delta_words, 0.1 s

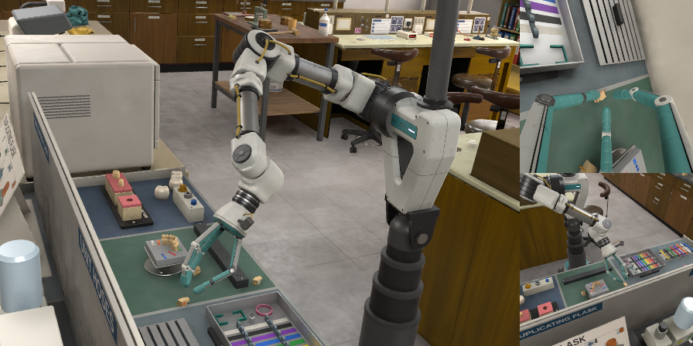R -94 739 1106, -50 70 -51, -87 -35 36, 24, tips 0 -18 200, 16 10 200, -16 9 200. Base. Camera 784, 3 39 92, 100 -8 0

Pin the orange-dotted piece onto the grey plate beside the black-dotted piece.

R left 1 down 3 near 1 tipaway 0t500499500i500500500m500500500 B500500500
